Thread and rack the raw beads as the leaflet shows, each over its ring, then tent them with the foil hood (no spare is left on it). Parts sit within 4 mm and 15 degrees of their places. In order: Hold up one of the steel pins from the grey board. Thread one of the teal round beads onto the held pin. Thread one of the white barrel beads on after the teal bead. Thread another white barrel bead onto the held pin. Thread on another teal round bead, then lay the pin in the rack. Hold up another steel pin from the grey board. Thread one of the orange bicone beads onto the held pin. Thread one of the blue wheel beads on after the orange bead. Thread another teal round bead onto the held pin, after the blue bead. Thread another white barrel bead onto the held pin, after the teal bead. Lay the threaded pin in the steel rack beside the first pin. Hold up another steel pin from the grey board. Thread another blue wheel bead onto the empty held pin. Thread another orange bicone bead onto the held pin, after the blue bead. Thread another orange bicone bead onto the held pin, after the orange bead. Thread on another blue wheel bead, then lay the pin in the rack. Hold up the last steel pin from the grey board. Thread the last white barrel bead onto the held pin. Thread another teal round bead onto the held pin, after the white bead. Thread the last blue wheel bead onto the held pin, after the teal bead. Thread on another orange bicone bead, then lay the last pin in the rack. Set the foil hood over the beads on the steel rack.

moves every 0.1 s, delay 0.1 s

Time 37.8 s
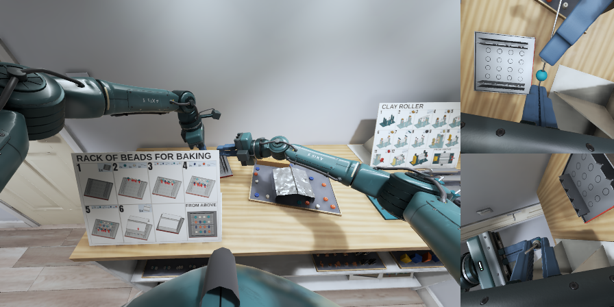C541 R487595370409529530526596488014e589569300 L475602367521598503512501401000e424522307

hold
hold
R504499499
R512496497500499499500
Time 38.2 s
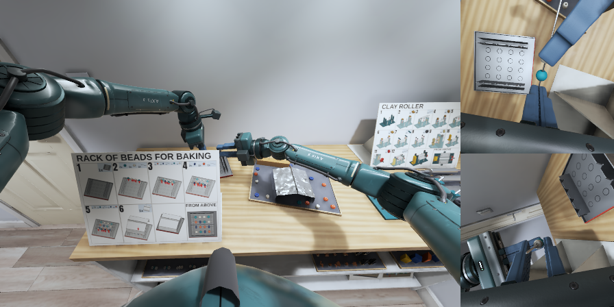C541 R487595369409529530527596488021e590569299 L475602367521598503512501401000e424522307

R518494495502498495500
R521492493505495490500
R521494492506493486500
R521497493507493485500
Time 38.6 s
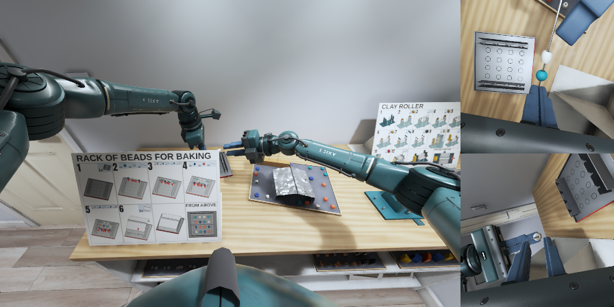C541 R496592367412539527539592496021e597561299 L475602367521598503512501401000e424522307

R520502495507493484500
R518509497507493484500
R515515499507492484500
R514519500507492484500
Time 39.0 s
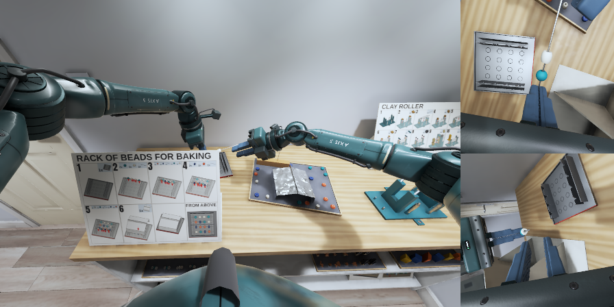C541 R503595365420556523559580510021e599553299 L475602367521598503512501401000e424522307

R513520501507493484500
R513521501507493484500
R513520501507493484500
R513520501507492484500
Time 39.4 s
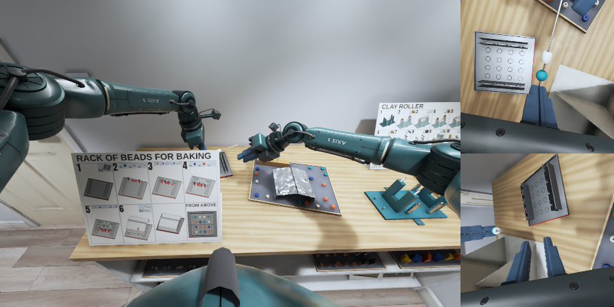C541 R509604365433571522574563525021e598550301 L475602367521598503512501401000e424522307

R514520501508492484500
R514521501507493484500
R514520501507493485500
R513520500507493485500
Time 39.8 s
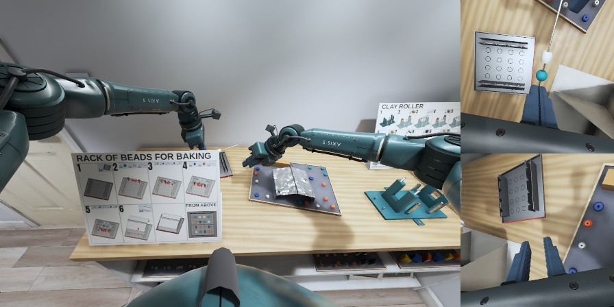C541 R514613366448582524582541539021e596547303 L475602367521598503512501401000e424522307

R513520500508493484500e492491506
R514520501508493484500
R514520501507493484500
R513520501507493485500
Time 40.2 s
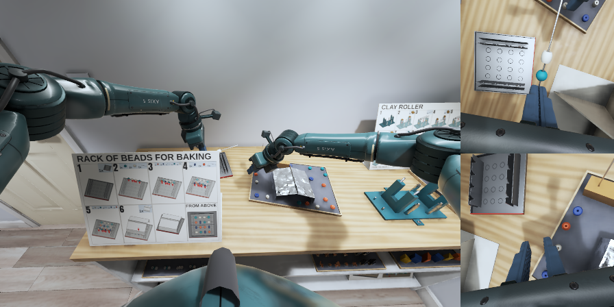C541 R520622366465589529584516551021e593545305 L475602367521598503512501401000e424523307

R511517501506494487500
R508515500504496491500
R505510500502497494500
hold
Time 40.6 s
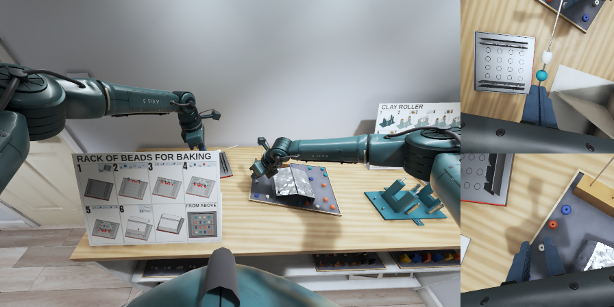C541 R524628367476591533582501558021e590546306 L475602367521598503512501401000e424523307

hold
hold
R501508499
R502516499
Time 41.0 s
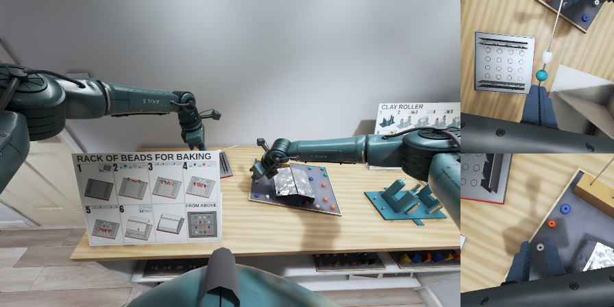C541 R524629367477591533582500558021e590546306 L475602367521598503512501401000e424523307

R501520499
R500517500
R500510499
hold
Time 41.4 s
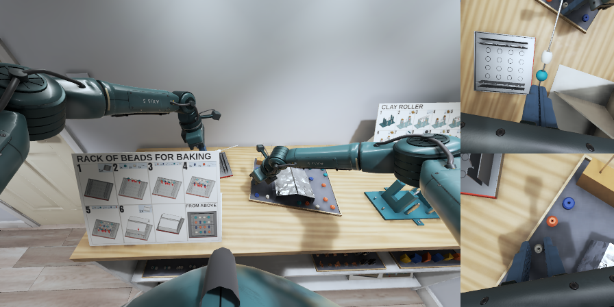C541 R524636366477592533582500558021e588550306 L475602367521598503512501401000e424523307

R501500500
hold
R500501500
R500500500500500500490
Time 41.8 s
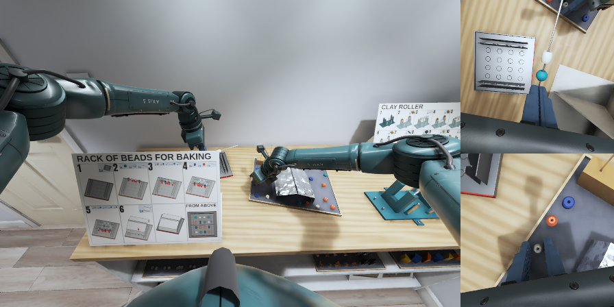C541 R525636366477591533582500558021e589550306 L475602367521598503512501401000e424523307

R500500500
hold
hold
R500499500500500500497
R500491500500501500497
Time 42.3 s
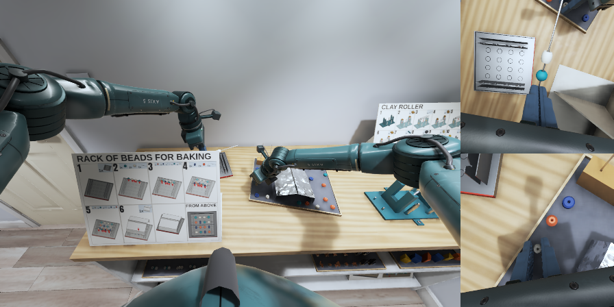C541 R525636366477591533582500558013e589550306 L475602367521598503512501401000e424523307

R499483500500501502497
R495477501497503507500
R492475502494505512500
R491476503493507514500
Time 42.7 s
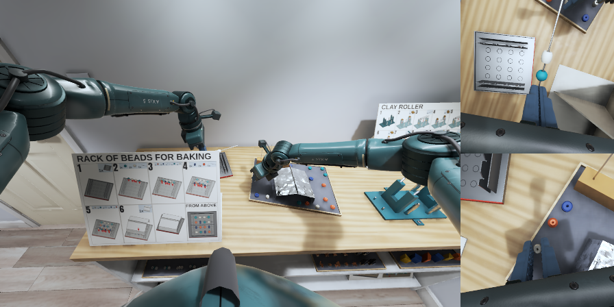C541 R523627367469590530584510554013e592547305 L475602367521598503512501401000e424523307

R491480502493508515500
R490482502493507516500
R492481503493507516500
R493480503493507516500
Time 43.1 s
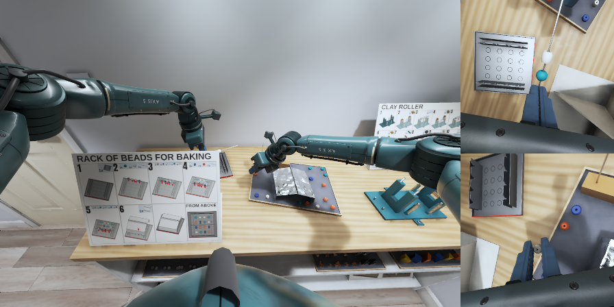C541 R519619368453584525584534543013e595549303 L475602367521598503512501401000e424523307

R494480502492507516500
R495479501492507516500
R496479502493508516500
R495480502493508516500
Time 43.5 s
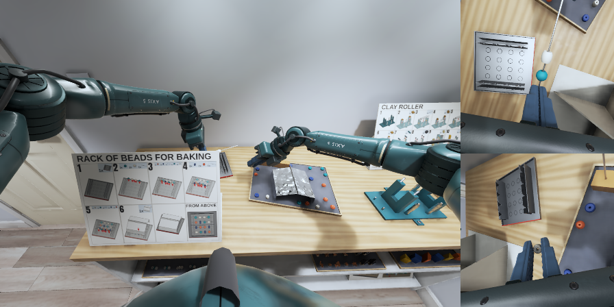C541 R517610368436574523577557529013e599552300 L475602367521598503512501401000e424523307

R495480501493507516500
R495480502493507516500
R495480502493507516500
R495479502493507516500
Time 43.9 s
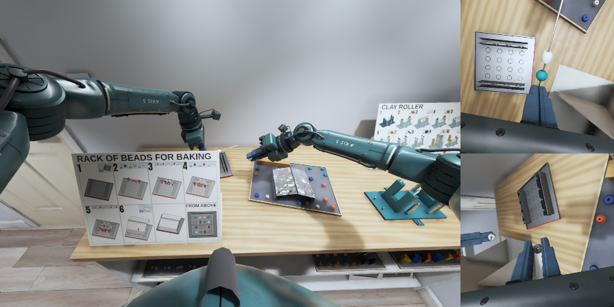C541 R515601369423560523563576514013e601555297 L475602367521598503512501401000e424523307

R495479502492507516500
R494480501492507516500
R494480502493508515500
R493483501493508515500
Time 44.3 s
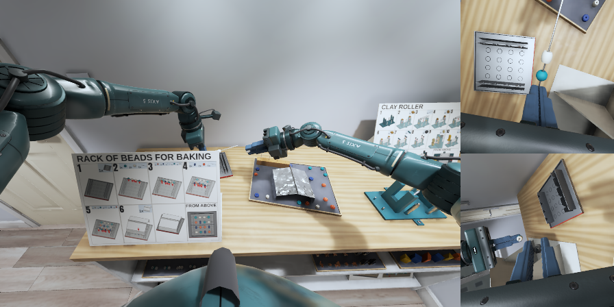C541 R513592370414543526545589499013e603558294 L475602367521598503512501401000e424523307

R491487501493507515500
R491494500495505512500
R492499499497503508500
R496500499498502504500
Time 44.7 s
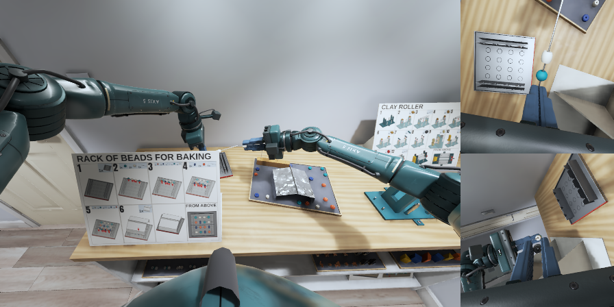C541 R509589370409530530528595489013e603563293 L475602367521598503512501401000e424523307

R498500500
hold
hold
R499500503
R498500506501500499500
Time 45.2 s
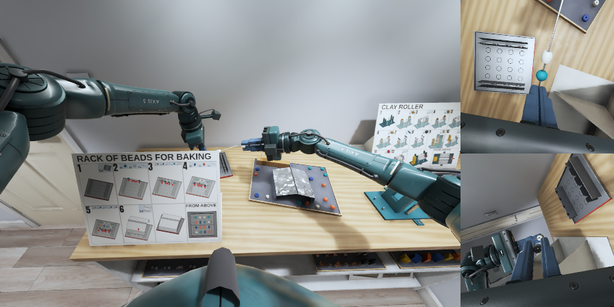C541 R509589370409530530527595487013e603564293 L475602367521598503512501401000e424523307

R498500507
R497501507500500499500
R497501505
R496501502
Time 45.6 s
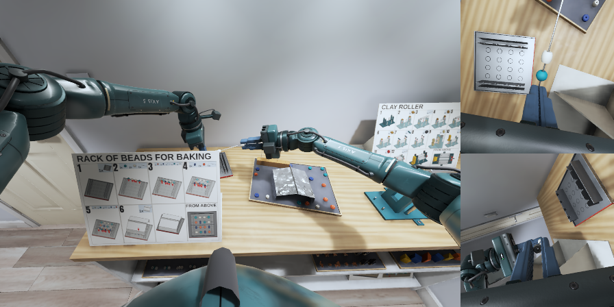C541 R508589373410530530528595488013e600564295 L475602367521598503512501401000e424523307

R495501500
R494502500
R491503499
R488504499
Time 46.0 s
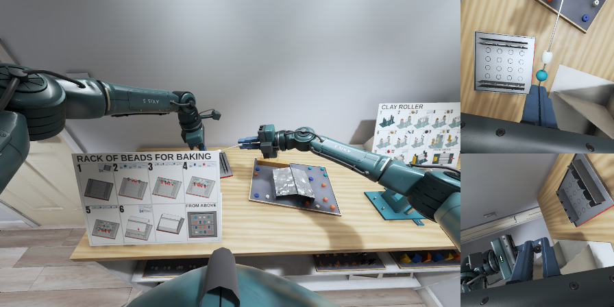C541 R505590373410530530528595488013e599564296 L475602367521598503512501401000e424523307

R481505498e492499507
R476507497
R476506497
R480505498
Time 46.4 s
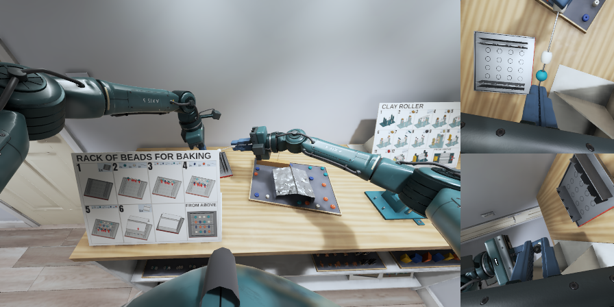C541 R497592372410530530528595488013e594564299 L475602367521598503512501401000e424522306

R489503499
hold
hold
hold
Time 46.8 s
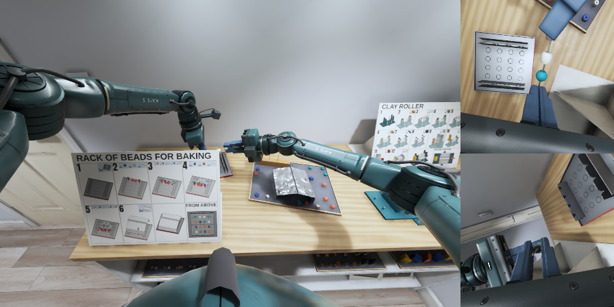C541 R493593372410531530528595488013e593564300 L475602367521598503512501401000e424522307

R500500500500500500510
hold
hold
hold
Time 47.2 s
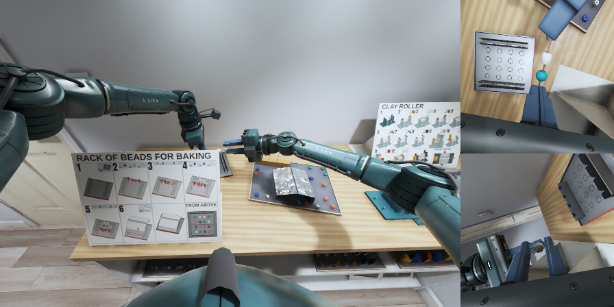C541 R493593372410531530528595488023e593564300 L475602367521598503512501401000e424522307

R504499498500500499500
R512496494
R523492489501500495500
R532491481501500488500
R542492485502500483500
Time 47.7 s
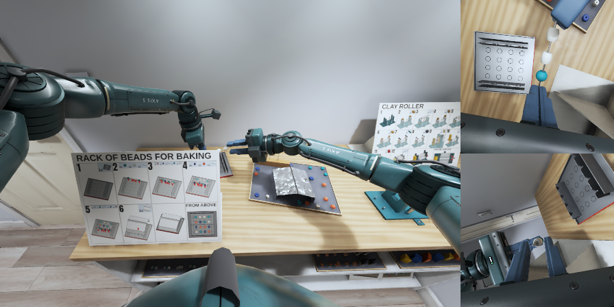C541 R500591368412535531534594489023e601556297 L475602367521598503512501401000e424522306

R549496498502499482500
R554500510502499481500
R555501515501500481500
R555501516501500481500
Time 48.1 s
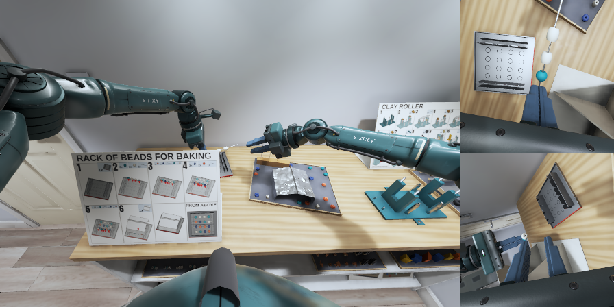C541 R520589368424556532557582492023e609543292 L475602367521598503512501401000e424522306

R555502516502500481500
R554507516502500481500
R552513515502500481500
R549522514502500481500
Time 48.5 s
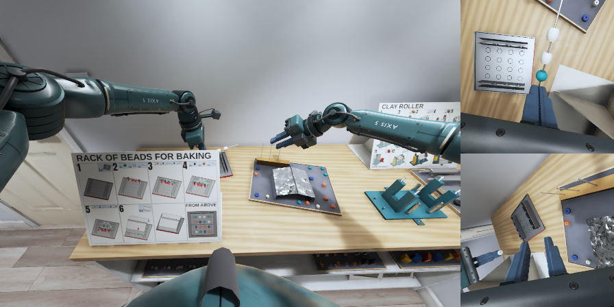C541 R543592375442574534577563494023e611538291 L475602367521598503512501401000e424522307

R546529513502500481500e497496504
R543534512502500481500
R542535512502500481500
R542536512502500481500
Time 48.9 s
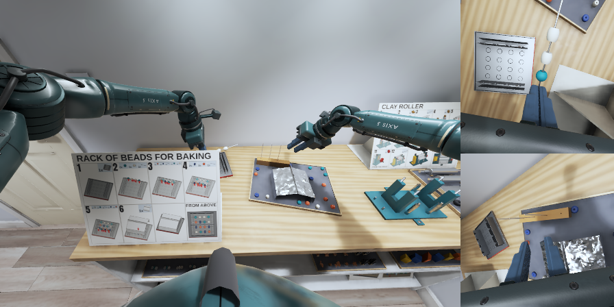C541 R563604380464586537591540495023e609539293 L475602367521598503512501401000e424522307

R542535512502500481500
R543535511502500481500
R542534512502500482500
R535531510502500485500
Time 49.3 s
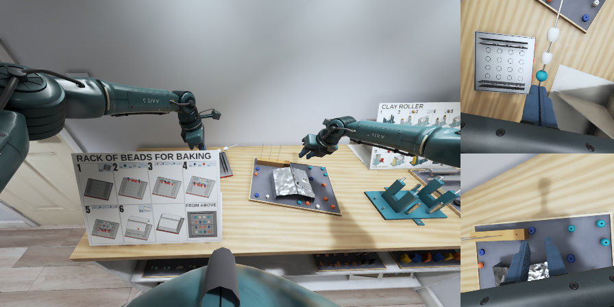C541 R581619386489591539599514496023e605543297 L475602367521598503512501401000e424522307

R524523507502500489500
R514514504501500493500
R505506502
hold
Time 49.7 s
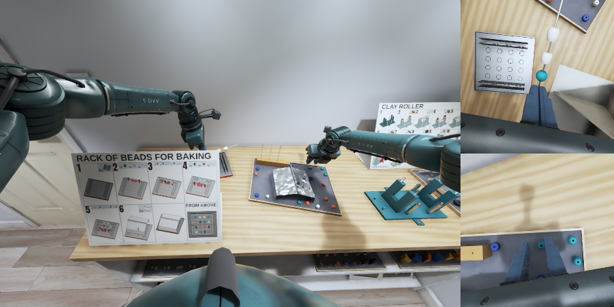C541 R590628388502591540600500496023e601546299 L475602367521598503512501401000e424522307

hold
R500508499
R501515499
R500519499
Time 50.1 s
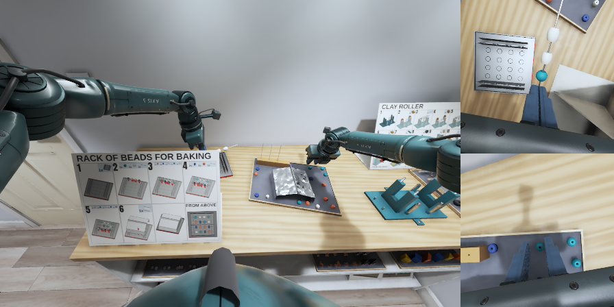C541 R590630388502591540600500496023e601548299 L475602367521598503512501401000e424522307

R500516501
R500511500
hold
hold
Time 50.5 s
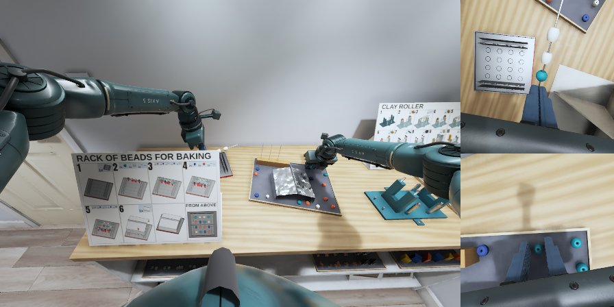C541 R590636388502591540600500496023e599551300 L475602367521598503512501401000e424522307

hold
R500500500500500500490
hold
hold
R500500500500500500497
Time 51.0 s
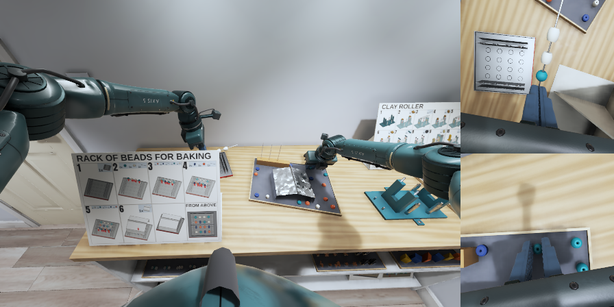C541 R590636388502591541600500496015e599551300 L475602367521598503512501401000e424522307

R500495500
R499487500500500501500
R491478498500500504500
R478472495499500510500
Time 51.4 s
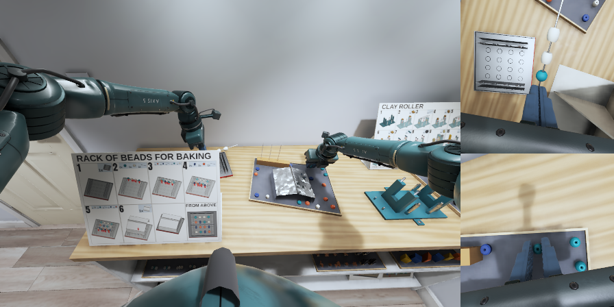C541 R589631388499591541600502496015e601548299 L475602367521598503512501401000e424522307

R468470493498500516500e512485493
R463471492498501518500
R461473492498500519500
R460474492498500519500
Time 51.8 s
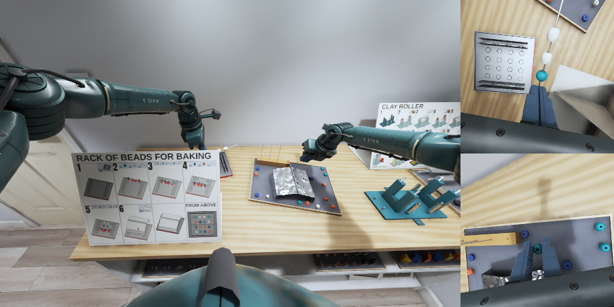C541 R574619385477589538596526496015e606543296 L475602367521598503512501401000e424522307

R461475491497500519500
R460476491497500519500
R459478491498500519500
R457480491498500519500
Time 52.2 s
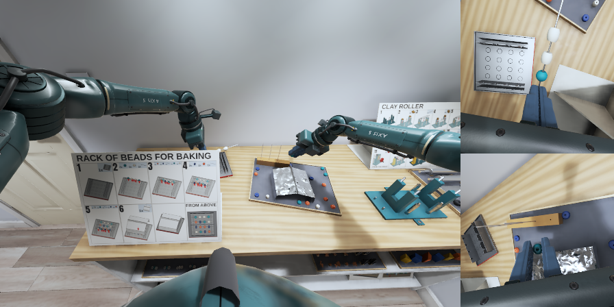C541 R557608381454581535586551494015e609544293 L475602367521598503512501401000e424522307

R457481491498500519500
R457481491498500519500
R457481490498500519500
R457481490498500519500
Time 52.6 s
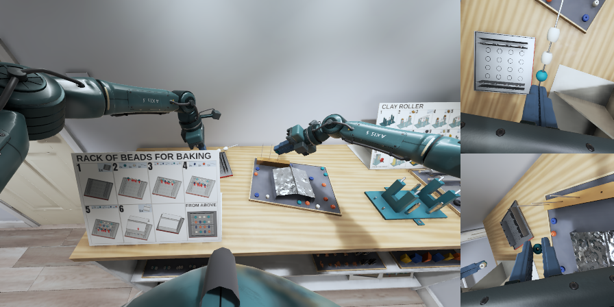C541 R539600377433567533568573492015e609547293 L475602367521598503512501401000e424522307

R457481490498500519500
R457481490498500520500
R457481490498500519500
R457483491498500519500
